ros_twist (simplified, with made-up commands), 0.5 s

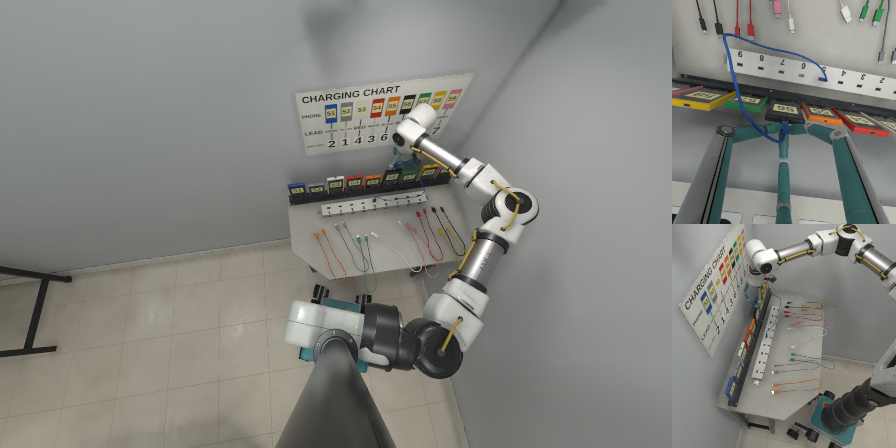R 687 -120 198, 10 5 -99, 0 100 5, 4, tips 0 -10 199, 6 9 199, -4 2 196. Base. Camera 37 4 1098, 35 7 -93, 20 -98 0

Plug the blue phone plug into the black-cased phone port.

twist: {linear: {x: -0.002, y: -0.001, z: -0.006}, angular: {x: 0.00, y: 0.00, z: -0.02}}
gripper: {position: 0.003}
thumb: {thumb_x: 0.000, thumb_y: 0.000, thumb_z: 0.000}
index: {index_x: 0.000, index_y: 0.000, index_z: 0.000}
middle: {middle_x: 0.000, middle_y: 0.000, middle_z: 0.000}
cmd_vel: {linear: {x: 0.000, y: 0.000}, angular: {z: 0.000}}
